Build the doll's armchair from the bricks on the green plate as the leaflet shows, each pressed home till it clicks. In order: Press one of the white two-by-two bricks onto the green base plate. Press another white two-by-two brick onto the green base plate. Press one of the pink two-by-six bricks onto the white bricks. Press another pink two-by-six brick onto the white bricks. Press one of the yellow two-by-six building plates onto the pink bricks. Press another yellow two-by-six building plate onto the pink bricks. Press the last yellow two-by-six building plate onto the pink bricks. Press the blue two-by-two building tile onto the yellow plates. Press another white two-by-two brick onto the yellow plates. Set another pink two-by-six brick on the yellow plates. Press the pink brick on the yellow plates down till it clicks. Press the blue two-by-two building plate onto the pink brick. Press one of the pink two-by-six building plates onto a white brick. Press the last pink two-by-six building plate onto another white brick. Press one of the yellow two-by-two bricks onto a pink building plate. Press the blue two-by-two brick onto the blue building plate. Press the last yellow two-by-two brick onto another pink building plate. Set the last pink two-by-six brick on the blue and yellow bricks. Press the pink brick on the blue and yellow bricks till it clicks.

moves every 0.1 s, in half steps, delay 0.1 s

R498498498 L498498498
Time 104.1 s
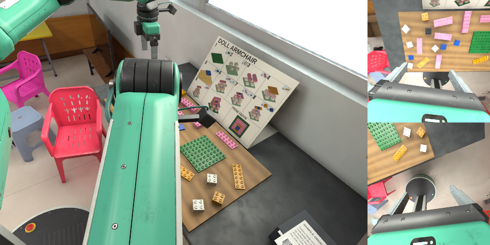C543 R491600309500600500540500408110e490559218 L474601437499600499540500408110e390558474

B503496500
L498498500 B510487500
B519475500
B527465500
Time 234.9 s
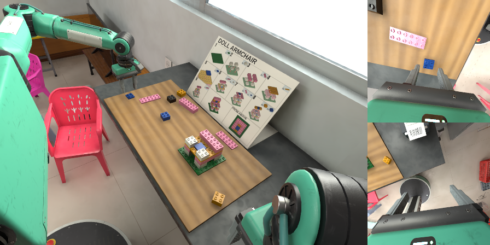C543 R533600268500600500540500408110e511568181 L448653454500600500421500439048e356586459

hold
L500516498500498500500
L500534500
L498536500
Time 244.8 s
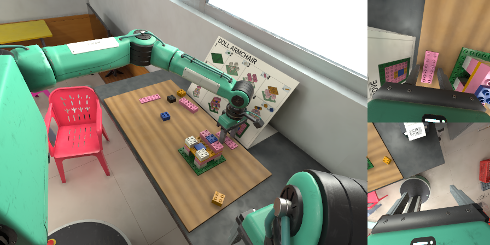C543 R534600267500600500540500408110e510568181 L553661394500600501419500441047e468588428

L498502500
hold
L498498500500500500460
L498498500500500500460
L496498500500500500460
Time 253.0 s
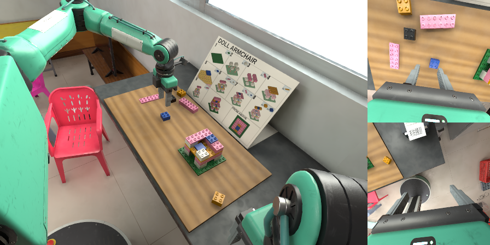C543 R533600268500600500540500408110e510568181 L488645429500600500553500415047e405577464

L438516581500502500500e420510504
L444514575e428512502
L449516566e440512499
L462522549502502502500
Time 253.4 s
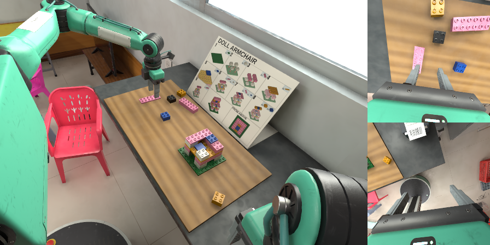C543 R533599268500600500540500408110e510568181 L475648446500600499552499415047e387580465

L476526532
L491516513
hold
L498498498
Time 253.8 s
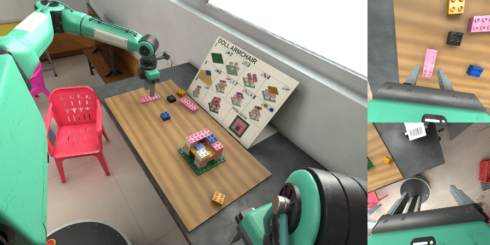C543 R533600268500600500540500408110e510568181 L471653452499600500552500414047e381582465

hold
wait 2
L500498498
L500498496
L500498496
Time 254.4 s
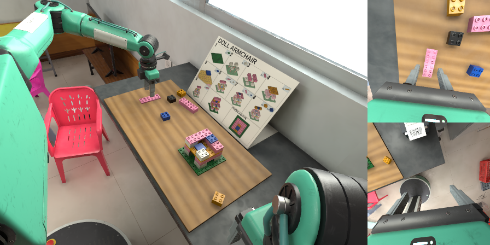C543 R533600268500600500540500408110e510568181 L471653452499600500552501414047e381582465

hold
hold
hold
L498516500
L498534500500500498500
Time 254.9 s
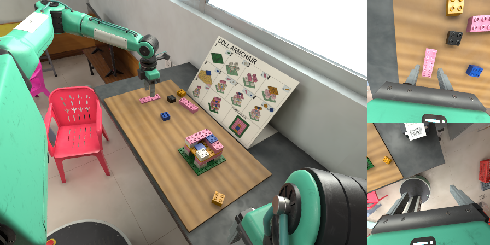C543 R533600268500600500540500408110e510568181 L471653452499600500552501414047e381582465

L498538500
L498530498
L500518498
L500508498
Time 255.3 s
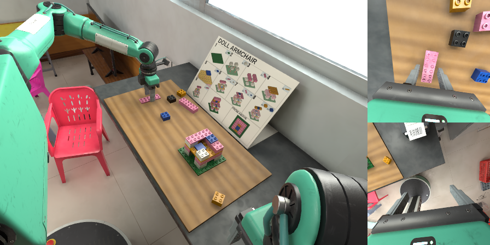C543 R533600268500600500540500408110e510568181 L471660452500600500552500414047e381584465

L498502500
hold
hold
L500498498500500500460
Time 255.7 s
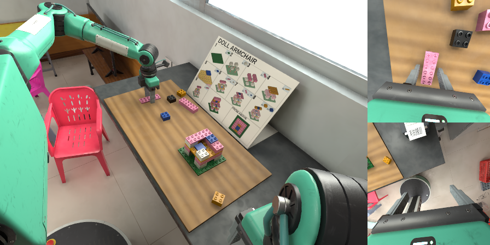C543 R533600268500600500540500408110e510568181 L471662452500600500552500414047e382584465

L500498498500500500460
L498498498500500500460
hold
L498494500
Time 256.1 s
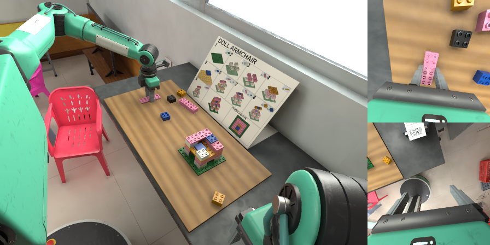C543 R533600268500600500540500408110e510568181 L471662452500600500552500414031e382584465

L500478500
L500462498
L505448488
L514442475500498500500e516482501
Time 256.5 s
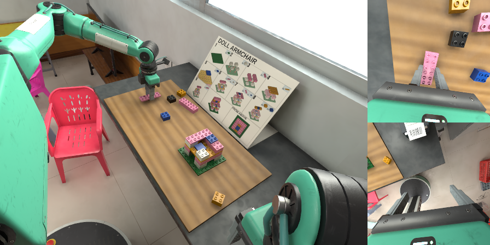C543 R533600268500600500540500408110e510568181 L471658452500600500552500414031e381583465

L534452449e544480503
L550470426e570484503
L560478415e584484499
L559480413500498500500e588482495
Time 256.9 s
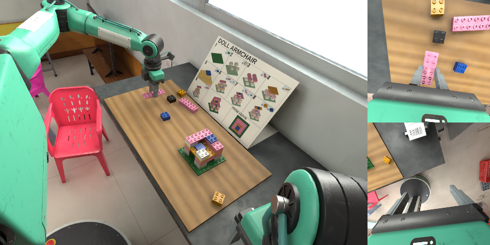C543 R533600268500600500540500408110e510568181 L478648442500600500552500415031e389580465

L559478413e590484491
L560476415e595482485
L560478415
L559480413
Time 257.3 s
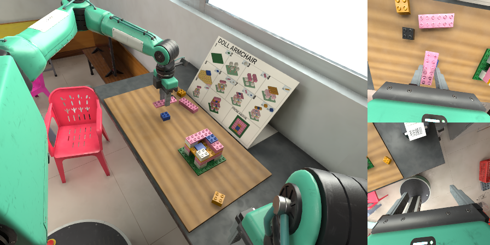C543 R533600268500600500540500408110e510568181 L492644423500600500553501415031e409576463

L559480413500498500500
L558480415e592484465
L558480415e587484461
L560482415500498498500e591488453
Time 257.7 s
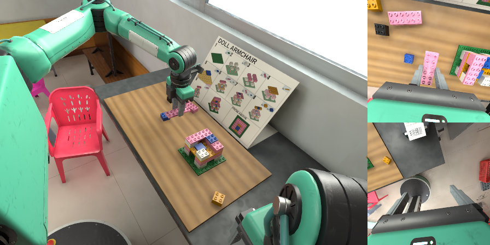C543 R533600268500600500540500408110e510568181 L505640405499600500554501416031e429573456

L560486415e590492447
L559490413e586494443
L559492413e582496439
L558494417e577498436
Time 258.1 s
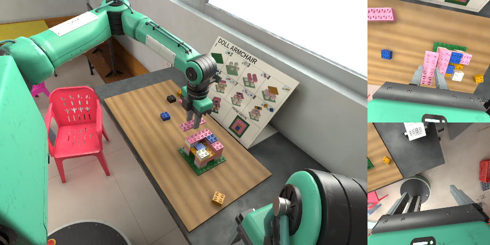C543 R533600267500600500540500408110e510568181 L518637386499600501555501416031e448570445

L551498428498498498500e566500441
L539504441e552506450
L525512462e535512465
L513520481
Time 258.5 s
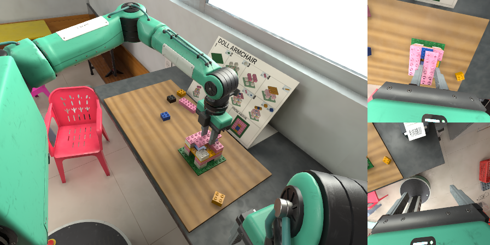C543 R534600267500600500540500408110e510568181 L530637370499600500556500417031e462570433

L504514494500498500500
hold
L498498500
hold
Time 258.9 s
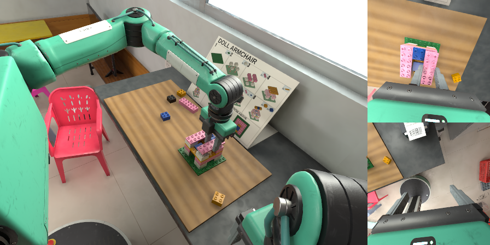C543 R533600267500600500540500408110e510568181 L532640367499600500556500417031e465572430

L498500500
L498508500
L498514498
L498514498
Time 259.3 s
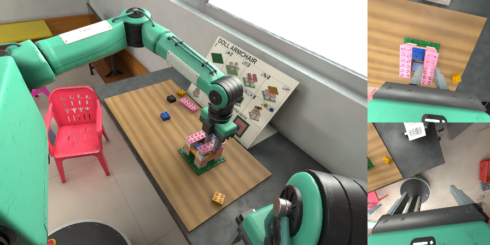C543 R533600267500600500540500408110e510568181 L532641367499600500556500417031e465572430

L496510502
hold
L494500504
L498500504
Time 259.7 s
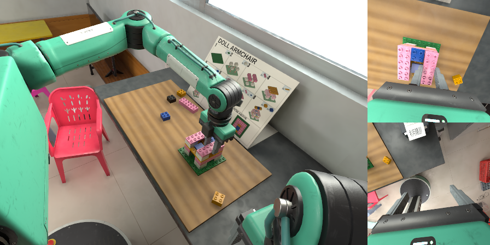C543 R533600267500600500540500408110e510568181 L532643367500600500556500417031e466573430

L500500504
L498498500
L494500496
L496500498
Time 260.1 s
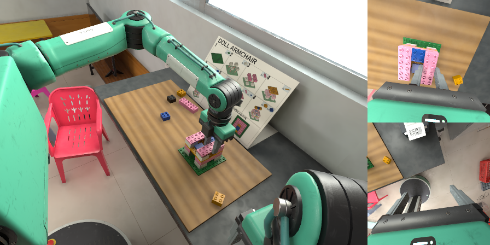C543 R533600267500600500540500408110e510568181 L532643367499600500556500417031e465574430

L500500500
L500500500
L498502500
L498510500
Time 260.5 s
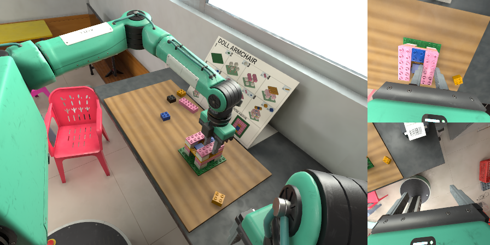C543 R533600267500600500540500408110e510568181 L532643367499600500556500417031e466574430

L498516500
L498522500502500500500
L498526500504500502500
L498524500498500500500
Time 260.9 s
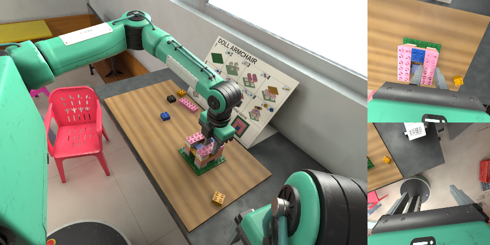C543 R533600267500600500540500408110e510568181 L532644367500600501556501417031e466574430

L498520500494500496500
hold
L498520500500500502500
hold
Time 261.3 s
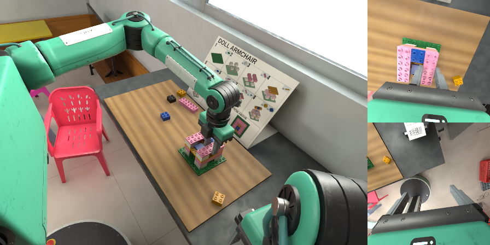C543 R533600267500600500540500408110e510568181 L532645367501600500557499418031e465575430

hold
hold
L498510500
L498502500498502500510
L498500500498502500508
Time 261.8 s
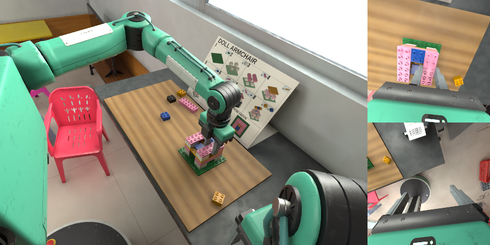C543 R533600267500600500540500408110e510568181 L532645367500600500556500417031e466575430

hold
L496498500500500500500
hold
hold
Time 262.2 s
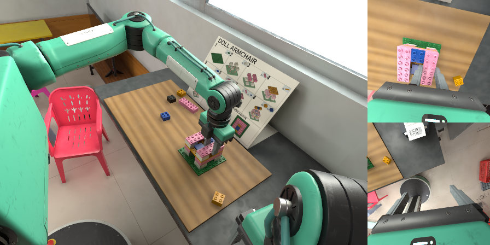C543 R534600267500600500540500408110e510568181 L532645367500600500556501417039e466575430

L498496500
L496476502
L494458506500502500508e494476502
L490456529500516500500
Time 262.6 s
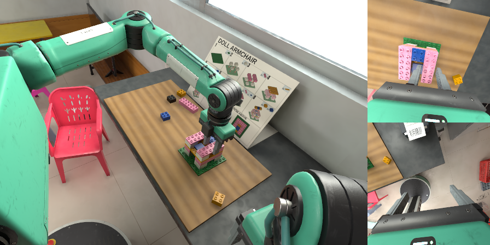C543 R534600267500600500540500408110e510568181 L532641367500600500556500417039e465574430

L482466558500530500500
L476484584500536500500
L474500598500536500500e446510552
L472510603500536500500e442508551
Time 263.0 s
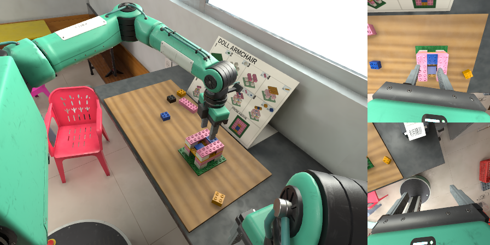C543 R533600267500600500540500408110e510568181 L529636381500600500537500407047e458571437

L472510604500536500500
L472512604500538502500
L470516603500538502500
L472516603500536500500e445510534
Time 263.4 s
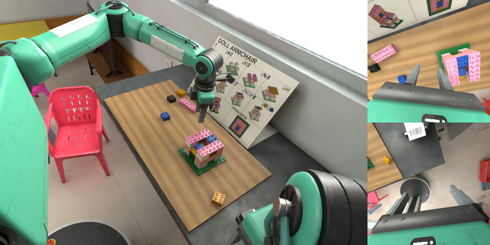C543 R533600267500600500540500408110e510568181 L523639403500600500510500400047e444573448

L472516603502536500500
L472516603502538500500
L472518601500538500500
L472518603500538500500
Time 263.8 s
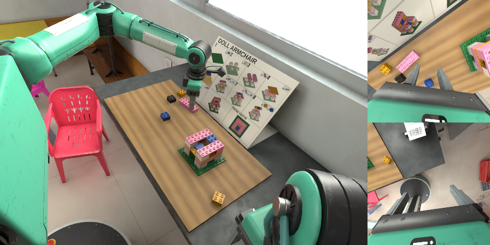C543 R533600267500600500540500408110e510568181 L517643425500600500482500402047e432576456

L472518603502536500500e455512518
L472516601502536500500e465504513
L474516598500538500500
L475514592500538500500
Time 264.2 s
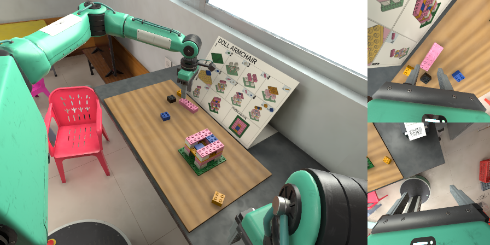C543 R533600268500600500540500408110e510568181 L511647448500600500456500410047e421579460

L476516582502536500500
L483520560502536500500
L491524535502536500500
L495518516502522500500
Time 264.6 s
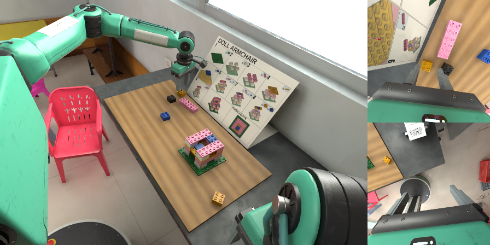C543 R533600268500600500540500408110e510568181 L507652463500600500433500426047e415582462

hold
L498498500500500500500
L498496498
L498500498
L500512498
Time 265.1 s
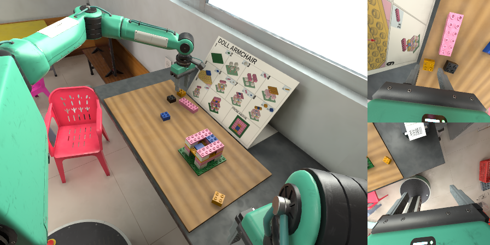C543 R533600268500600500540500408110e510568181 L507653465500600500428500430047e415583462

L500526500e510506497
L500528500e510506497
L498522498
L498514498
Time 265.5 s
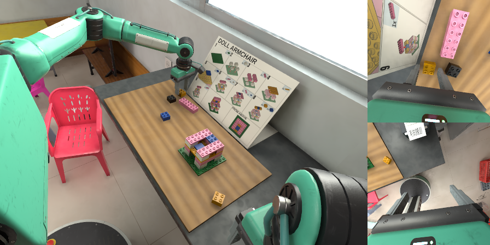C543 R533600268500600500540500408110e510568181 L507658465500600500428500430047e416584462

L498506498
hold
hold
L498498498500502500460
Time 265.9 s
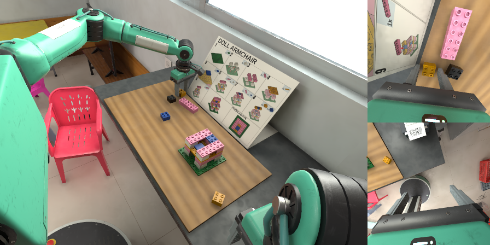C543 R533600268500600500540500408110e510568181 L507660465500600500428500430047e416585462

L498498500500502500460
L500498500500500500460
L500498498500498500490
L498496498500500500490
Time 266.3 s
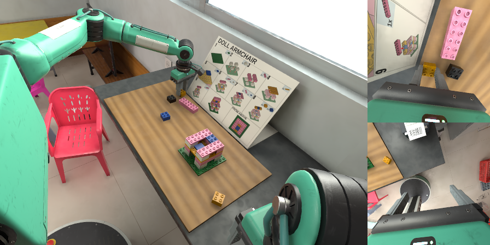C543 R533600268500600500540500408110e510568181 L507660465500600500428500431031e416585462

L498480498500500500490
L498460496
L501444486500502500500
L506440471500504500500
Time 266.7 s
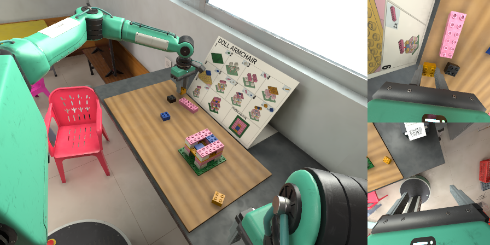C543 R533600268500600500540500408110e510568181 L507655464500600500428500431031e416584462

L515454441500506500500e519476492
Re502498504 L523468412
L528476397500504500500e543488487
L528476396500506500500
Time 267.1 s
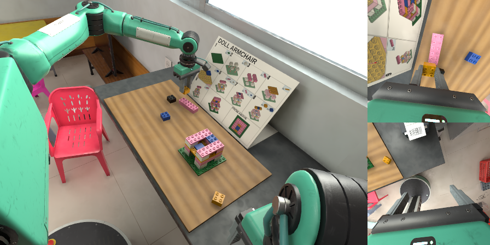C543 R534599268500600500540500408110e510569181 L512645450500600500426500433031e419578461

L524484396500506500500
L526478396500504498500
L526478396500504500500e554488476
L528476396498506500500e564484469
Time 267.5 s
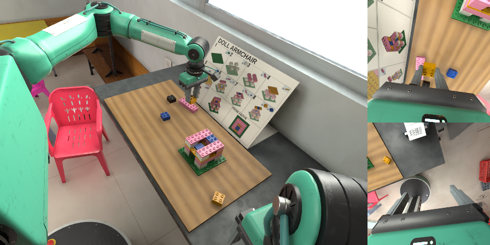C543 R533600268500600500540500408110e510568181 L518642427500600501423500436031e428577457

L528478396498506500500e562484467
L526480398500504500500
L526478398500504500500
L526478398500506498500
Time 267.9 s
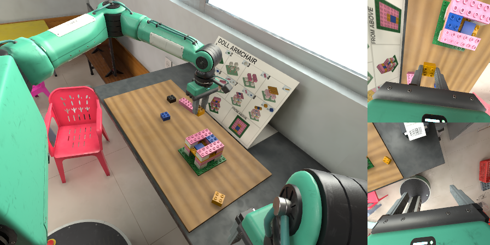C543 R533600267500600500540500408110e510568181 L524637405500600501421500439031e442574450

L523488410500506498500e557492457
L516498428498506500500e547494462
L511510455498504500500
L506518475500504500500
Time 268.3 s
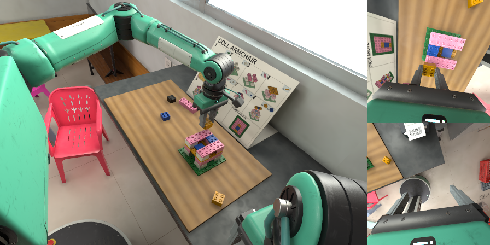C543 R534600267500600500540500408110e510568181 L529635386500600500418500443031e453572442

L501514490
L498504498
hold
hold
hold
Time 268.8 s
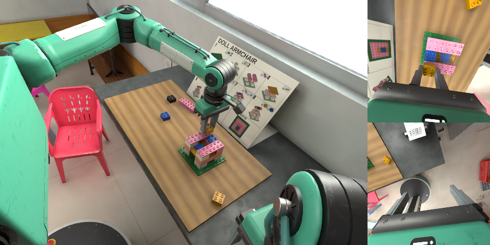C543 R533600267500600500540500408110e510568181 L530638384500600500417500444031e456573440

hold
L496500504
hold
hold
hold
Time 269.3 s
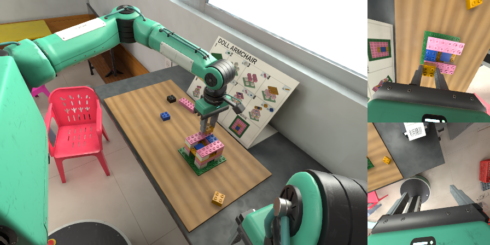C543 R533600267500600500540500408110e510568181 L530638385500600500417500444031e456573440

L498500500500502498500
L498504502
L498506502
L498506500
L498504498
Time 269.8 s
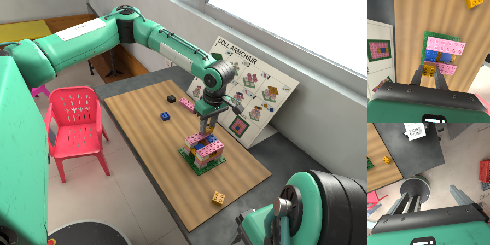C543 R533600267500600500540500408110e510568181 L530639385500600500417500444031e455574440

L500502498
L500500502
L498500504
L496500504
